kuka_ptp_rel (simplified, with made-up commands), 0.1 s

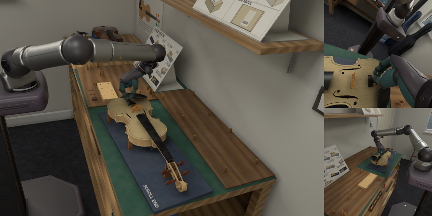R joints 51 69 70 73 -40 108 -140, 489 -130 154, 0 0 -100, -92 38 0, 0, tips 15 38 124, 23 53 125, 6 53 125, -10 41 61, -22 40 55. Torso joints 708. Base. Camera 150 -1195 775, 37 77 -52, 92 -39 8

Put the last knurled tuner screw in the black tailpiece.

PTP_REL {A1 0.84, A2 -0.72, A3 0.35, A4 1.86, A5 -0.72, A6 -1.85, A7 0.18}
GRIP(0.0)
